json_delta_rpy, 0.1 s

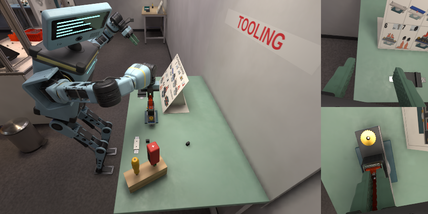R 529 -126 986, 0 1 -100, 100 2 0, 8. L 426 350 1186, 65 -10 -76, -15 -99 0, 58. Base. Camera 544 -894 1590, 5 75 -66, 100 -5 1

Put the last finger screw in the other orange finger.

{"right": {"grip": 0.21}}
